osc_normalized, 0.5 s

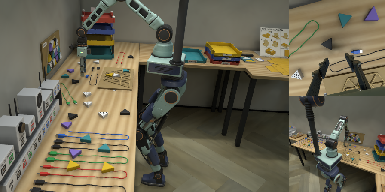R 556 96 77, 0 0 -100, 26 -97 0, 64. Base. Camera -204 1808 788, 16 -89 -43, -97 -21 7

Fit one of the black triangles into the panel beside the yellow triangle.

[0.314, 0.266, -0.156, -0.001, 0.007, -0.375, 0.08, 0.000, 0.000, 0.000]
